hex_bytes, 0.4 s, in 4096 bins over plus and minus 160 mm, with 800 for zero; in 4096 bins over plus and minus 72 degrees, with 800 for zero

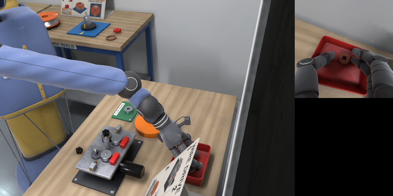R 123 768 624, 59 77 -24, -15 -18 -97, 50, tips 0 -39 176, 15 34 178, -15 34 178. Base. Camera 809, -4 61 79, 100 6 0

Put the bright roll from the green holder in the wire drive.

8B978E58D80A8207F3B058008227FF800800800800800800800800800
